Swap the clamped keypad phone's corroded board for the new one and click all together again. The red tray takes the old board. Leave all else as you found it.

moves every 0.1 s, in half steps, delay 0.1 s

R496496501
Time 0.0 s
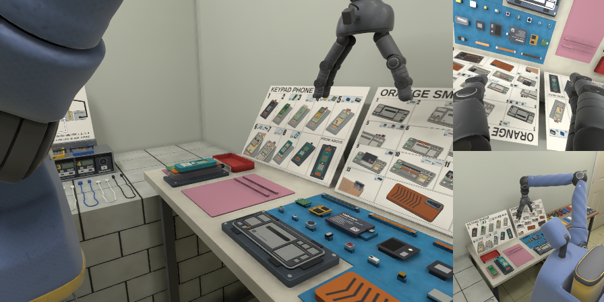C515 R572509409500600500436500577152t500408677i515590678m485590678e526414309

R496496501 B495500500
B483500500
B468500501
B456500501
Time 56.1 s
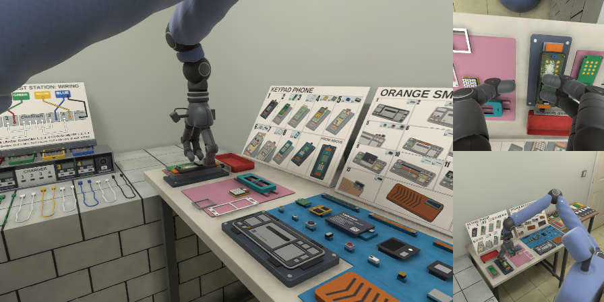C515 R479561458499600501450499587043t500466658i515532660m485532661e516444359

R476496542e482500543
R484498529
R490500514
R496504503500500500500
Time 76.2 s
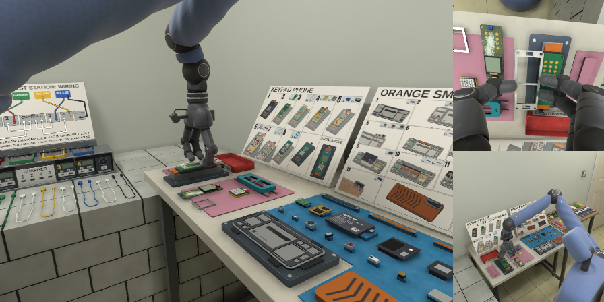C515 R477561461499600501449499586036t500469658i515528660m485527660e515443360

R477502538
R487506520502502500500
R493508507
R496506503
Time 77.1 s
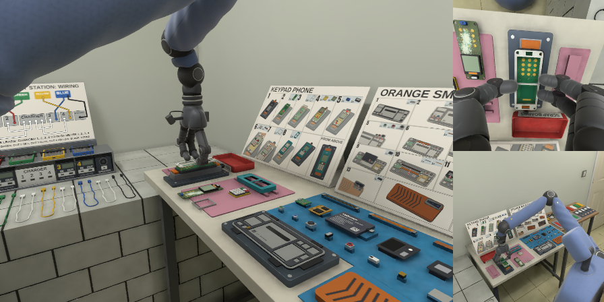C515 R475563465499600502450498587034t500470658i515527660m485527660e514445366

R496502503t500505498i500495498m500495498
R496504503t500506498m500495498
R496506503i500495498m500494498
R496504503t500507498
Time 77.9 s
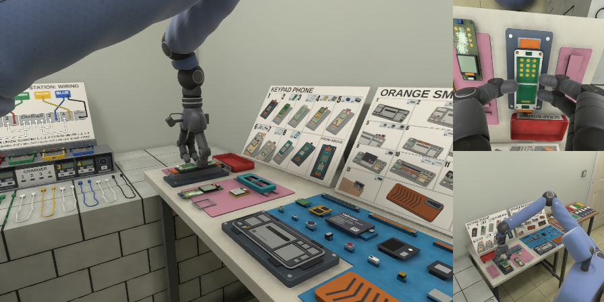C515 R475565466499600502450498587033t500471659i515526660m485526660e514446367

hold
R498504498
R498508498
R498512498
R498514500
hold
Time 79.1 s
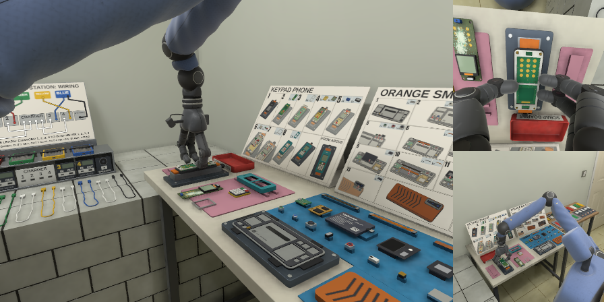C515 R475565466499600502450498587033t500471658i515527660m485527660e514447367

hold
R498498500
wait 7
Rt500505498i500494498
Rt500502499i500497499m500497499
Rt500497500i500503499m500503499
Rt500493500i500507500m500507500
Ri500508500m500508500
Rt500492501
Rt500491502i500502500
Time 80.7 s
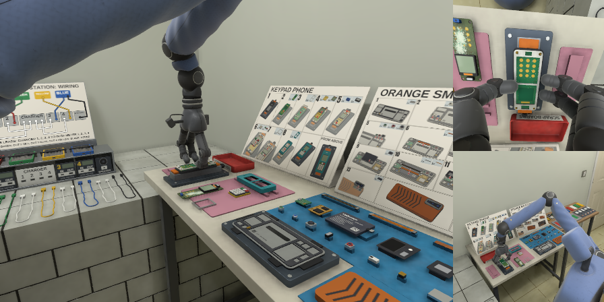C515 R475566466499600502450498587041t500469657i515533660m485533660e514447367

Rt500491502m500501500
Rt500490502
Rt500490502
Rt500490502
R499494494t500489502
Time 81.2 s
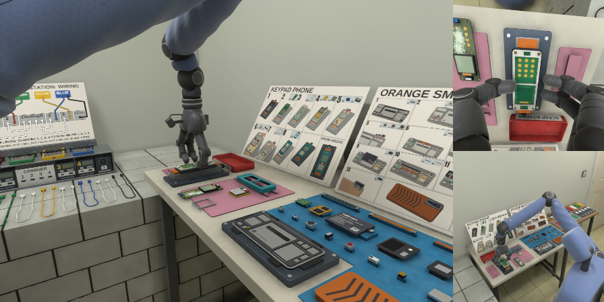C515 R475566466499600502450498587044t500467657i515534660m485534660e514447367

R499490494
R501482494t500489503
R501478494t500502500
R507478477t500506499
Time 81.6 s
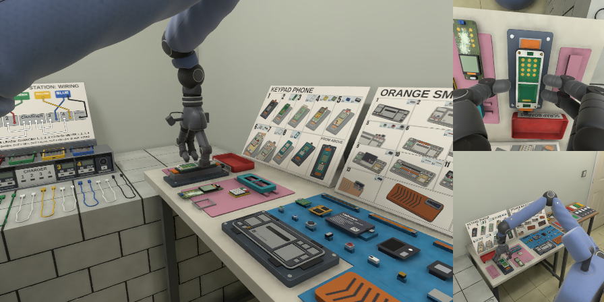C515 R476562464499600502450498587053t500459660i515534660m485534660e514446366

R515484453t500507499
R524490430500498500500e524496432
R530496415e528498417
R533498408e529504411
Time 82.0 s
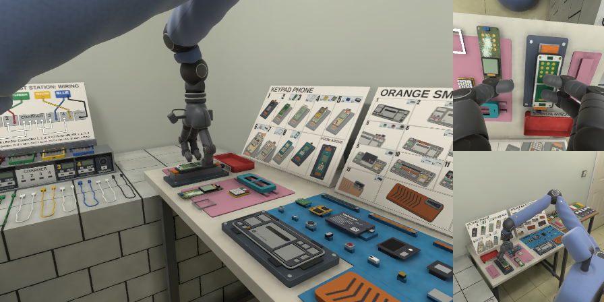C515 R481561449499600503449497586048t500464659i515534660m485534660e519444352

R532504412e528510417
R524518432498498500500e523516440
R516532455
R507534479
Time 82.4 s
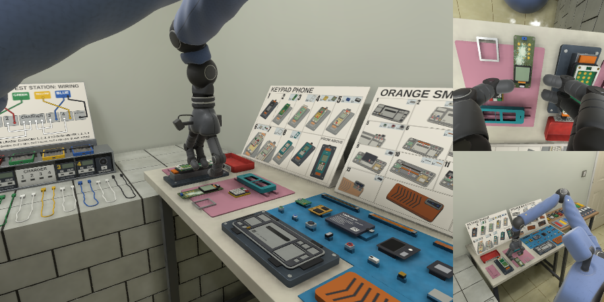C515 R486566436499600502448497586048t500464659i515534660m485534660e524447338

R499526492
R496516499
R498508500
R498502500
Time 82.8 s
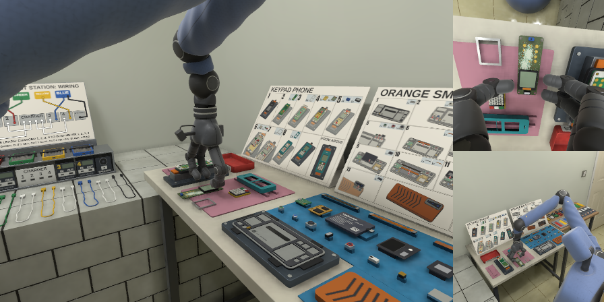C515 R486570435499600502449498586048t500464659i515534660m485534660e525450338

hold
hold
R498498500m500499500
R498504500500504500500
R498512498500506500500t500503500i500498499m500498499
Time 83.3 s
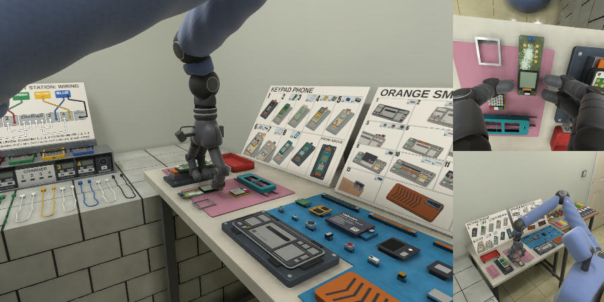C515 R486570435499600502449498586047t500464659i515534660m485534660e525450338

R498514498t500500501i500499500m500499500
R498510498500502500500t500502500i500498500m500498500
R496506501t500504498i500497499m500496499
R496504501t500506498i500495499m500495499
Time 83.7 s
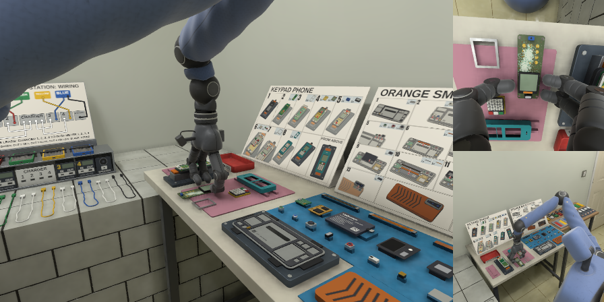C515 R486573435499600502451498587043t500466659i515532660m485532660e526452339

Rt500502499i500500501m500500501
Rt500499501i500500501m500501501
hold
R498498500
Rt500504500i500496500m500496500
Rt500505500i500495500m500495500
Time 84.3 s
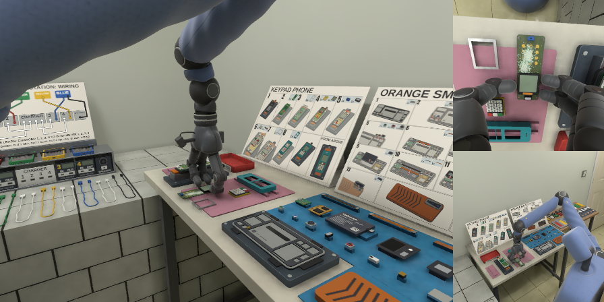C515 R486573435499600502451498587040t500468659i515531660m485531660e526452339

Rt500505500m500495500
Rt500503500i500495500m500495500
Rt500502500i500495500m500495500
Rt500498500i500500501m500499500
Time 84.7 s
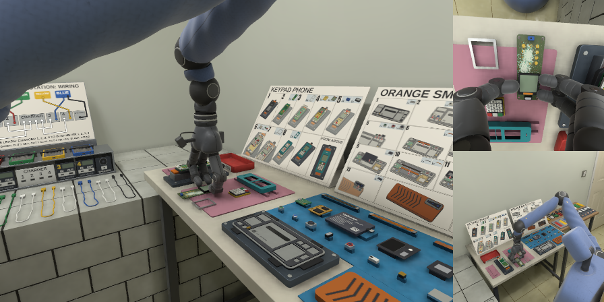C515 R486573435499600502451498587030t500473659i515526660m485526660e526452339

Rt500500499i500499499m500499499
hold
R498498500t500503499i500497499m500498499
R498494500
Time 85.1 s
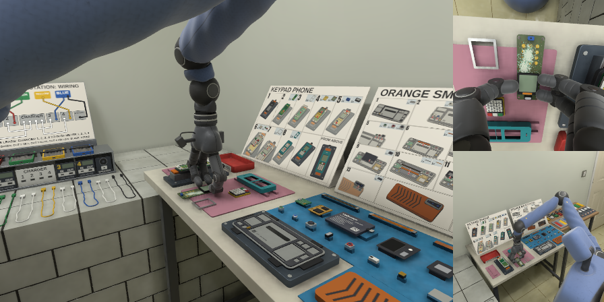C515 R486573435499600502451498587030t500472658i515525660m485525660e526452339

R498490500i500498500
R498482500
R496474503e493484495
R494460513498500500500
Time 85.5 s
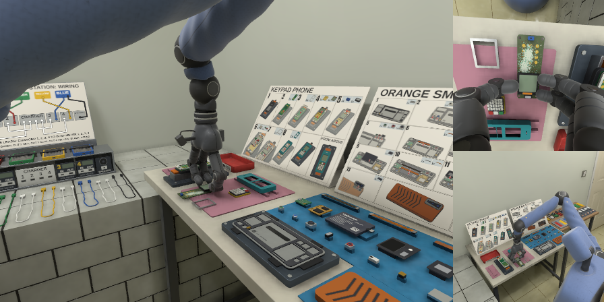C515 R486571435499600502451498587030t500472659i515525660m485525660e525450338

R492450527
R488452556496498501500
R481464580494498501500
R478480596e464488598
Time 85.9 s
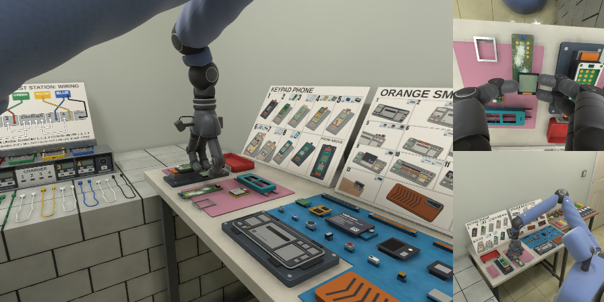C515 R484561446498600499450500587030t500472659i515525660m485525660e520445348

R478492598496500501500e462494599
R480498586496498501500
R484500567
R488502544
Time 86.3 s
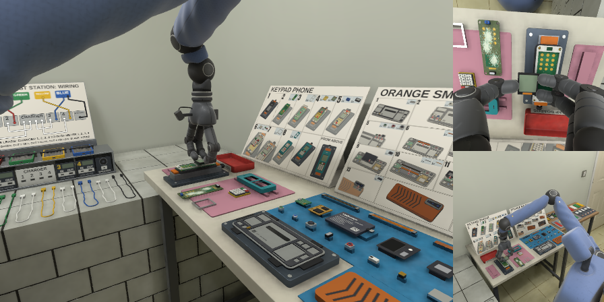C515 R481561463497600496450502586030t500472659i515525660m485525660e513445367

R493506523
R496508511
R496508503
hold
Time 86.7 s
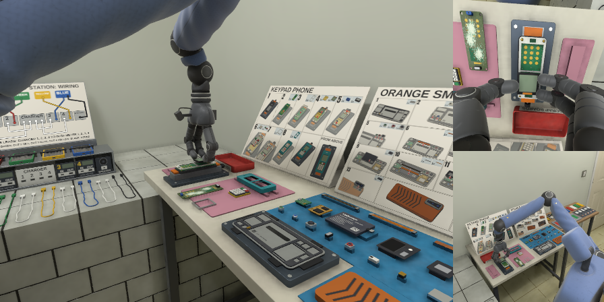C515 R480563467498600496450502586030t500472659i515525660m485525660e512446370

hold
hold
R498500500
R498504502500502500500
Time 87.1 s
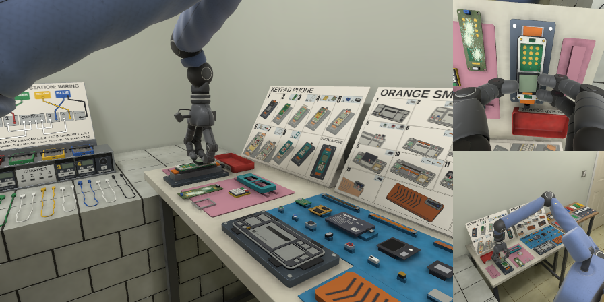C515 R480563467498600497450502586030t500472659i515525660m485525660e513446370

R498504502
R496504501
R498502502
R499502504
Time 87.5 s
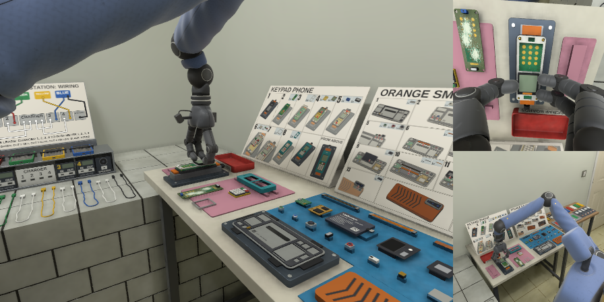C515 R480564468497600497450502587030t500472659i515524660m485525660e513447370

R498504502506500497500
R498500500510500497500
R498500498508500497500
hold
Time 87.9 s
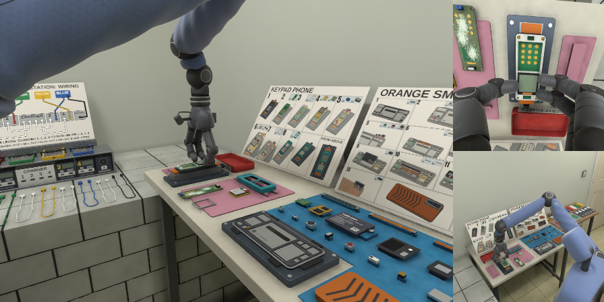C515 R481565468499600501450499587030t500472658i515525660m485525660e514448368

hold
R496504501
R496508501
R498512500
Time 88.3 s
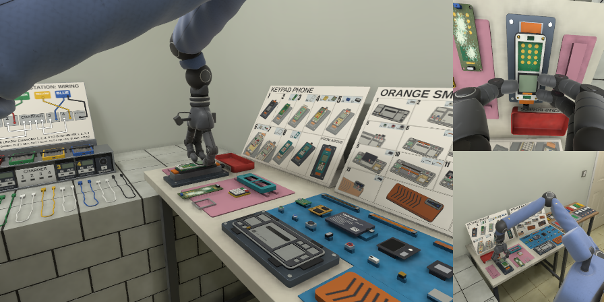C515 R480565468499600501450499587030t500472658i515525660m485525660e514448368

R498514500
hold
hold
R498508500e502502500
R498502500e500500500
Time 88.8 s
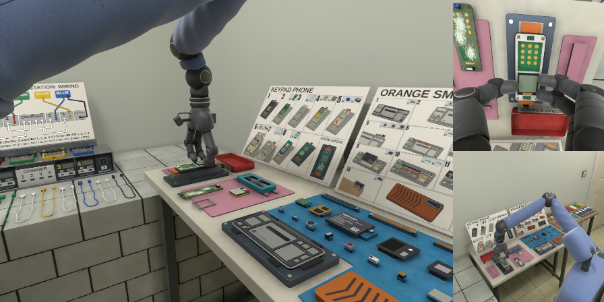C515 R480565468499600501450498587030t500472657i515525659m485525659e514448368

R498500500e502500498
R498498500
hold
R498498500
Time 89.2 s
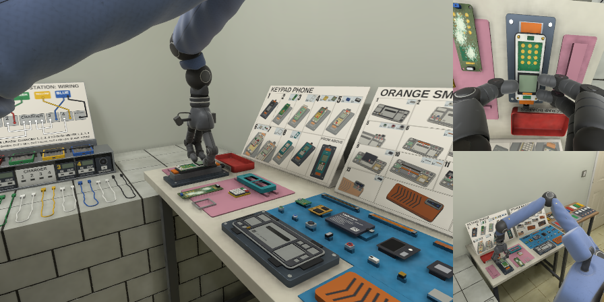C515 R480565468499600501450499587030t500472658i515525660m485525660e514447368

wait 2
Rt500501500i500499500m500499500
Rt500499500i500499500m500499500
Rt500498500i500502500m500502500
Rt500497500i500503500m500503500
Rt500495500i500505500m500505500
Ri500505500m500505500
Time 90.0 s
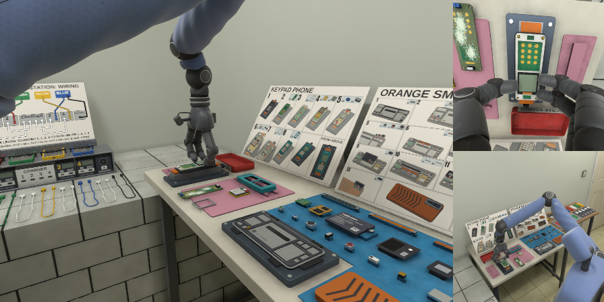C515 R481565468499600501450499587034t500470658i515527660m485527660e514447368

Rt500496500i500504500
Rt500497500m500502500
Rt500500501i500502500m500501500
Ri500501500
R496496501
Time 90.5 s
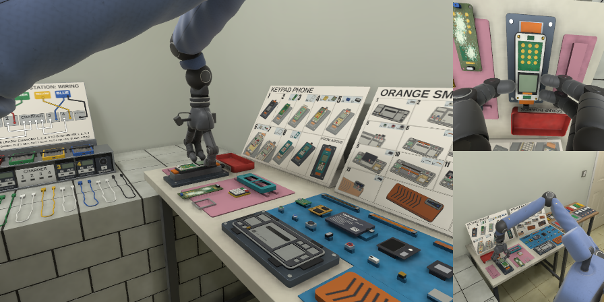C515 R481565468499600501450499587042t500466659i515531660m485530660e514447368

R496492501t500501500
R498488500
R498484498
R498484498
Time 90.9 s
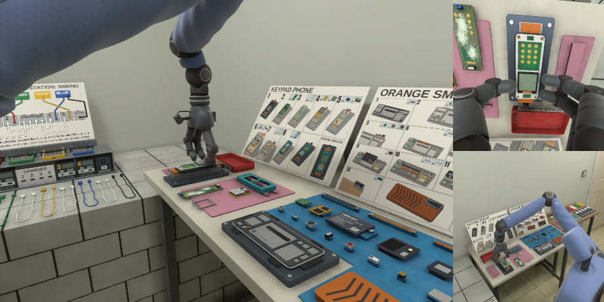C515 R480563468499600501450498587041t500467659i515531660m485531660e514446367

R496486501
hold
R498494500
R498496500
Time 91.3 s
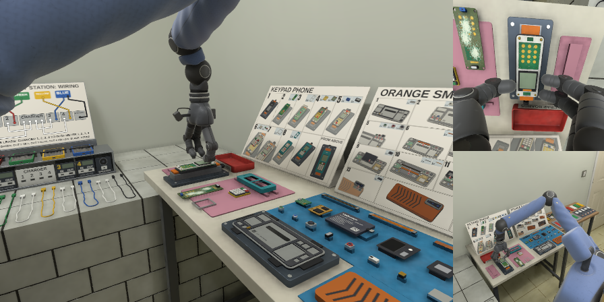C515 R480561468499600501450499587041t500467659i515531660m485531660e513445367

hold
hold
R503496491500490500500t500509500i500492500m500492500
R507496479500478500500t500513500i500488500m500488500
R513496464500460500500i500488500m500488500e511490462
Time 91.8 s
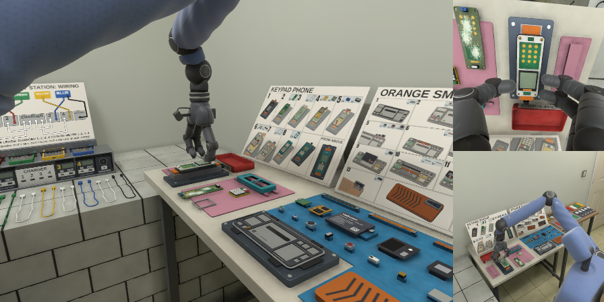C515 R481561467499600501446498584034t500471659i515528660m485528660e514445365

R518496455500444500500t500509500i500489500m500490500e509484454
R521496450500434500500t500506500i500495500m500495500e509484452
R519496453500430502500t500495500i500499500m500499500e510486456
R518498455500430500500t500497498i500497499m500497499e506486461
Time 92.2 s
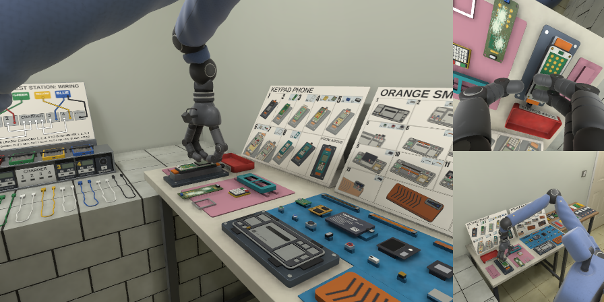C515 R485561457498600501417498555012t500482659i515516660m485516660e516441355

R516498459500432500500t500499500i500499500m500499500e505486463
R516500457500430500500t500503499i500498499m500498499e503486463
R518500455500430500500t500504500i500499500m500499500e503486463
R518514455498432500500t500501500e505494469
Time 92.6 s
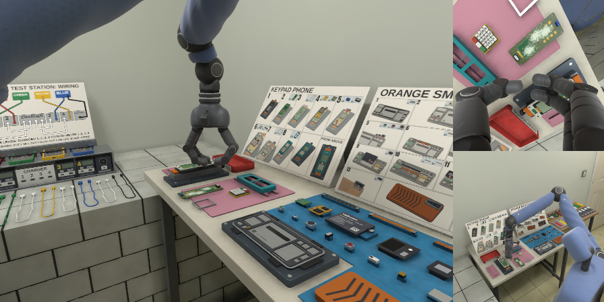C515 R489561448497600500400497507012t500480658i515515660m485515660e516437347

R515524461498438500500t500502499i500498499m500498499e509502476
R509530476500458500500t500501500i500499500m500500501e509510491
R503528491500480500500t500502499i500499499m500499499
R498520498t500500501i500500501m500500501
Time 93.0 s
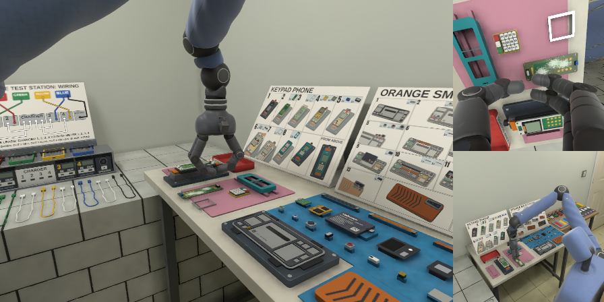C515 R492568441497600499405497469009t500482658i515514659m485514660e518438344

R496510501t500501501i500501501m500501501
Rm500501501
hold
hold
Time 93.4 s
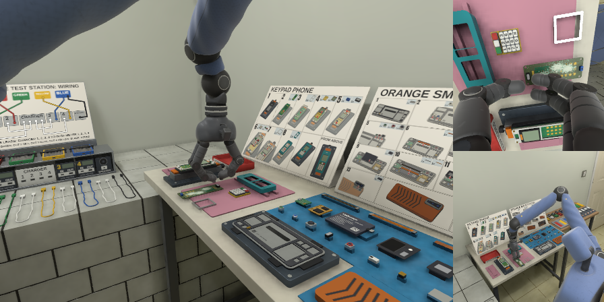C515 R492569441497600499405497469009t500483659i515515660m485515660e518439344

R500506500500504500500
R500514498500506500500
R498516498500506500500
R496512501
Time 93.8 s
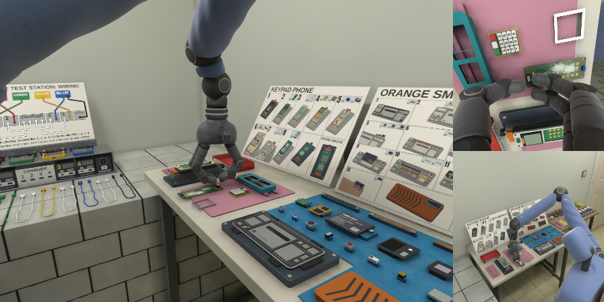C515 R492572441497600499404496472009t500483659i515515660m485515660e519441345

R496508501
R498504500
hold
hold
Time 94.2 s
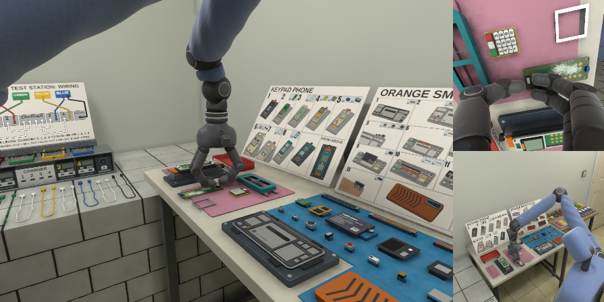C515 R492573441497600499404496472009t500483659i515515660m485515660e519442345

R498498500
hold
Rt500504500i500496500m500495500
Rt500505500i500495500
Rt500505500i500495500m500495500
Rt500504500i500495500m500495500
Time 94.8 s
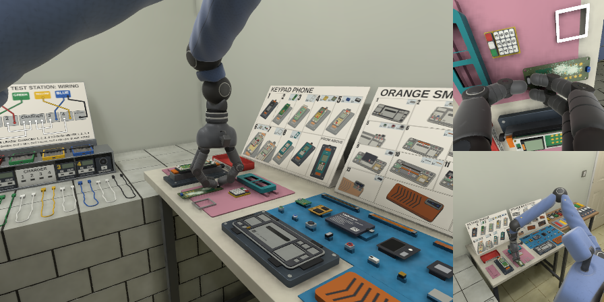C515 R492573441497600499404496472001t500487659i515511660m485511660e519442345

Rt500499500i500499500m500499500
R498494500t500501498i500498498m500499499
R498490500
R496482501t500503499i500497499m500498499
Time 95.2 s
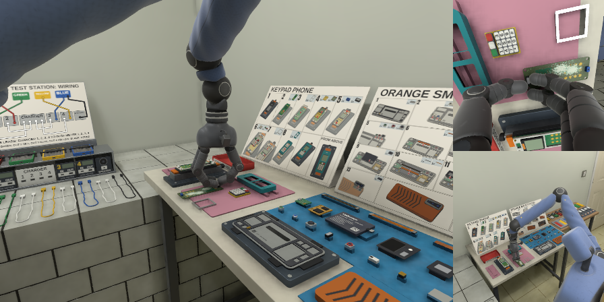C515 R492573441497600499404496472000t500487658i515511660m485509660e519442345

R496474503i500497499
R496460513499500504500
R492450527497498509500e487484510
R488454556498498514500e485492535
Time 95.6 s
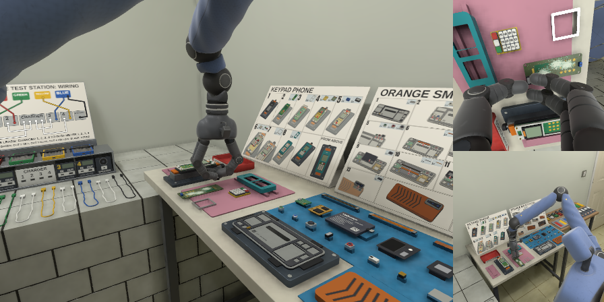C515 R492565444494600498404493472000t500488659i515511661m485507659e517438345

R484464581497500519500e485506561
R484480595495500521500
R482494596497500521500
R483500587498500516500
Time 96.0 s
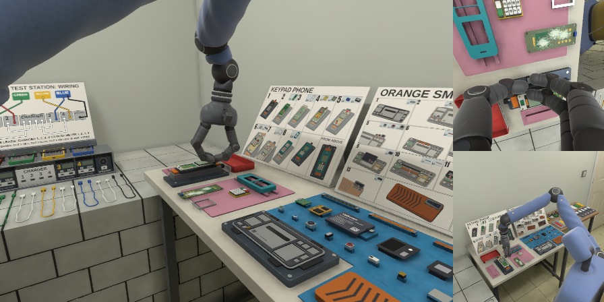C515 R488561463479598495406479472000t500488659i515511661m485507659e514441360

R484500569500500512500
R489502546
R494506525500500502500
R496508511
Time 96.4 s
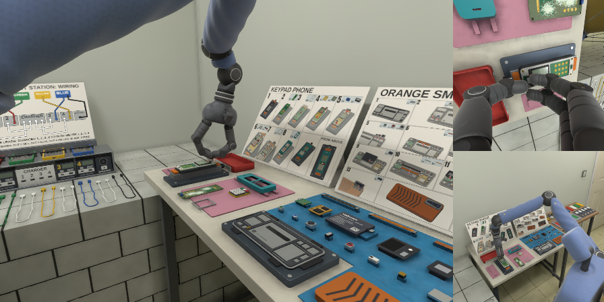C515 R486562473474596494408473472000t500488659i515511661m485507659e512445370

R496506503502500500500
hold
hold
R498498500
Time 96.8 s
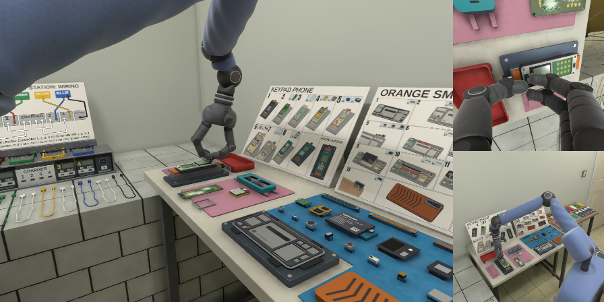C515 R486563474474596495408473472000t500488659i515511661m485507659e512446370

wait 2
R498502500
R498504500
R498504500
R498502500
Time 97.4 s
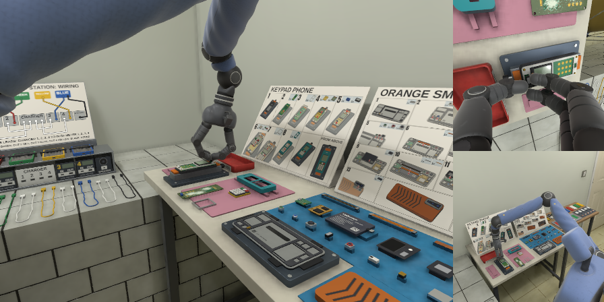C515 R486564474474596495408473472000t500488659i515511661m485507659e513447370

R502502498
R504500497498500500500
R502500498494500499500e485494522
R498502500491500495500
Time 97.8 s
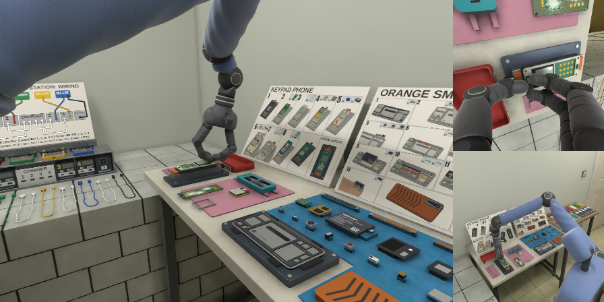C515 R487564473474596493408473472000t500488659i515511661m485507659e512446372

R496500503493500495500
hold
hold
Rt500501499
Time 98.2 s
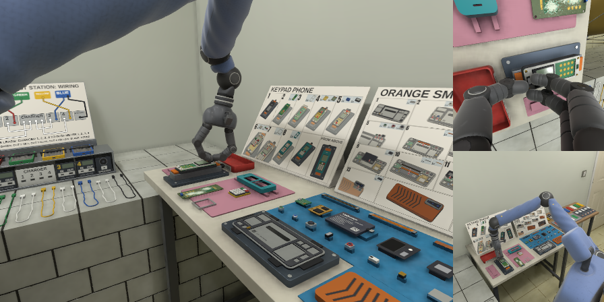C515 R487564473475596490407474473000t500489659i515512661m485507659e509445375

Rt500500499i500499499
Rt500499500i500501500m500501500
Rt500498500i500502500m500503500
Rt500496500i500504500m500504500
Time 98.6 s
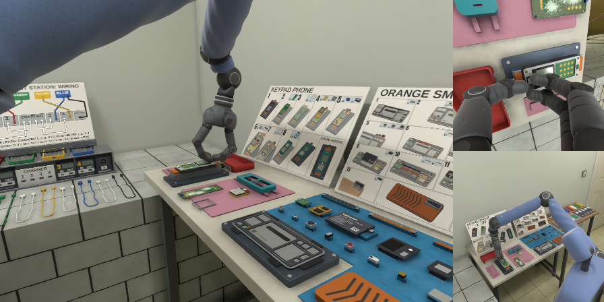C515 R487565473476596490407474473000t500488658i515512661m485507659e509445375

Rt500495500i500504500m500504500
Ri500504500
Rt500498501i500503501
hold
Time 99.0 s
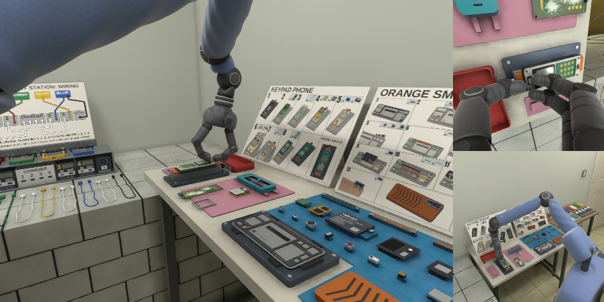C515 R487565473476596490407474473008t500483658i515516661m485511659e509445375

R496494499t500501500
R496490499
R498484500i500499500m500502500
R498482500i500498499m500503500
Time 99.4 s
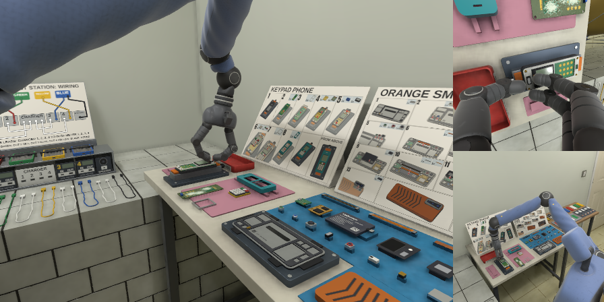C515 R487564473476596490407474473007t500484659i515517661m485511659e509444374

R498486500m500503501
R498490500
hold
hold
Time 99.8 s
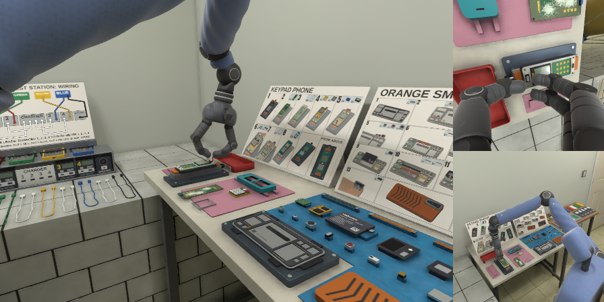C515 R487561473476597490407474473008t500484658i515515661m485514660e508443374

hold
R492496489500500498500i500499499
R488496475
R482496458501502496500
